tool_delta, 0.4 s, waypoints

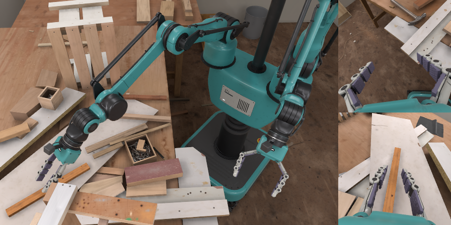R -392 859 447, -57 66 -49, -63 3 77, 43. L 292 821 422, -35 75 -56, -85 0 53, 116. Camera 943, 2 75 66, 100 -3 0

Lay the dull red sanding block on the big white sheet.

R445447412491500511513 L500500500500500500500
